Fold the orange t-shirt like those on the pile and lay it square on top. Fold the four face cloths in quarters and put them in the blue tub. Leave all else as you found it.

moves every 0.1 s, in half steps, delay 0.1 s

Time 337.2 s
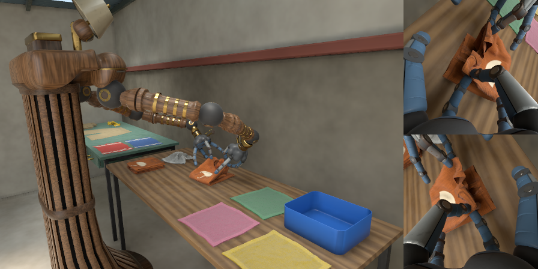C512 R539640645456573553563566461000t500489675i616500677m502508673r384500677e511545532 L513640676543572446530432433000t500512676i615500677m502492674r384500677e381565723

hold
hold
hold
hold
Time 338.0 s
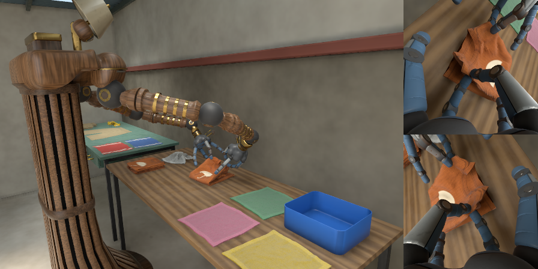C512 R539640645457573553564566460000t500489675i616500677m502508673r384500677e511544532 L513640676543573447530433432000t500512676i615500677m502492674r384500677e381565723

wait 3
R497500501496502498500 L498500499503498504500e511486501
R499502502493504496500 L500504500505496507500e518478500
R501504503488506497500 L502506501506496510500
R500508504487506496500 L502510501508496511500
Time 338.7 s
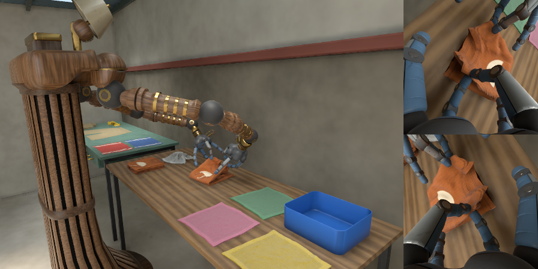C512 R539640645459576551564564456000t500489675i616500677m502508673r384500677e511543533 L513640677541576449533436431000t500512676i615500677m502492674r384500677e382562723

R499512506485508495500 L504512502510494512500
R499516506483508494500 L505514503511494514500
R500518504481508493500 L504518502513494515500
R499520506481510493500 L502522501513494515500
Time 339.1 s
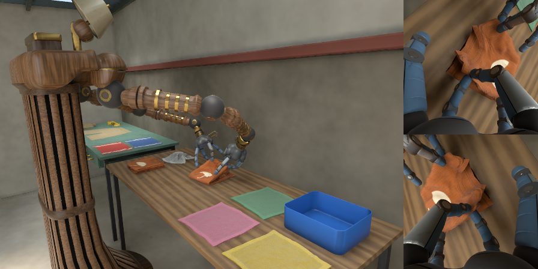C512 R540644646464583543563555446000t500489675i616500677m502508673r384500677e513538537 L514644677535583456542444429000t500512676i615500677m502492674r384500677e388558721

R499522506482510491500 L504522502513492515500
R498524508484508492500 L502524501511492514500
R499524506485508495500e501484543 L502524501510492512500e536484475
R499526506487510496500e502486541 L502526501508492511500e530490475
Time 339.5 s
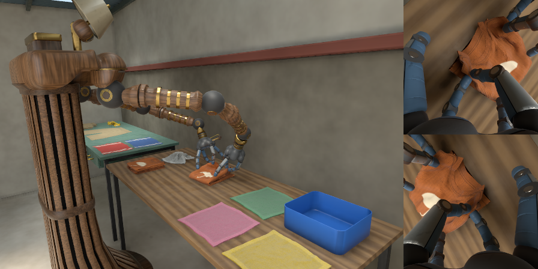C512 R540649647471589535561545435000t500489675i616500677m502508673r384500677e513533545 L515649678528589465552455427000t500512676i615500677m502492674r384500677e396554717

R498524504489508495500 L502522501507492508500
R497520501491506496500t500512493m498484490 L499520502507494508500t500488493m498516490
R500510500492504494500t500510494m498487492 L497510501506496505500t500491495m498512493
R500504496494502495500t500509494m498488492e500502509 L494504504505498504500t500493496m497510494
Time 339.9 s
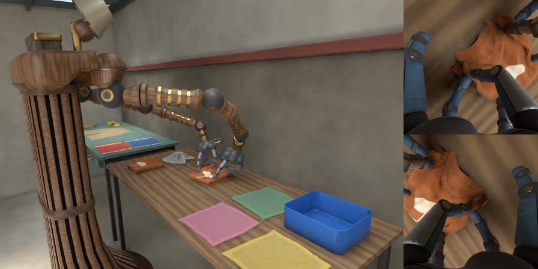C512 R540654647476593529559538428000t500489675i616500677m502508673r384500677e514531551 L515654678523593471558463428000t500512676i615500677m503492674r384500677e401552713

R500500496495500496500t500505497i507500497m498493496r492500496 L493502505505500504500t500496498i508500496m497505497r492500497
R500502496495500496500t500497501i520500489m499504502r483500491 L496502505505500503500t500502500i520500489m498496501r483500491
R502500496495500496500t500491503i522500486m499513505r477500487 L496500503505500503500t500509502i520500489m498487504r477500487
R500500496495500496500i523500484m499513505r480500487 L494498504505500503500t500507503i521500486m498488505
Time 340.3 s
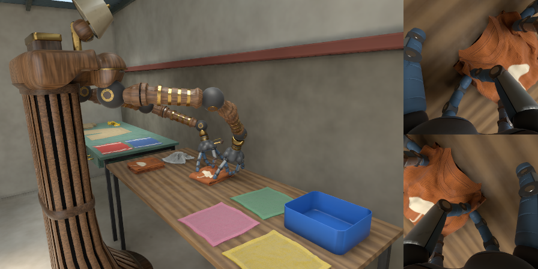C512 R541654646479594525560533427003t500487676i628500671m501509674r374500672e514530553 L514654680521594474560467427003t500513676i627500671m501491675r374500672e403551711

R500500496495500496500t500490502m499515504r485500489 L494498504505500504500t500510503i515500489m499486504r486500489
R502498496495500497500t500496501m499506502r491500492e499506506 L494500504505500504500t500504501m499494502r494500495
R502498496495500497500t500494501m500507501e499504506 L495500502505500504500t500507500m500493500r492500493
R502500496495500496500t500497500m500502500r497500497 L495500502t500501500m500499500r495500496
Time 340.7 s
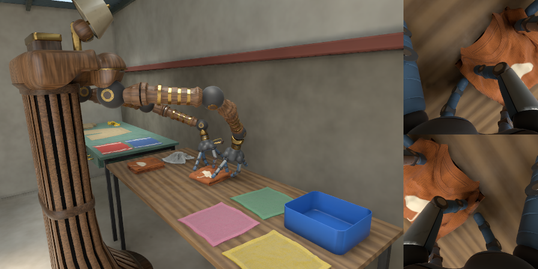C512 R542654645481596522560529425027t500477679i646500658m500523679r357500660e514528554 L513654681518596478561471426026t500523679i645500659m500477679r359500662e404550711

R501498498495500496500t500495500m500505500r497500497 L494500504505500503500t500506500i502500498m500494500r496500496
R499498497495500496500t500499500m500502500r497500497e499500506 L494500504505500503500t500502500m500497500
R500500496495500496500t500495500m500506500r497500497e500506504 L495498502505502504500t500507500m500493500
R501500494495500496500 L496498505505500504500
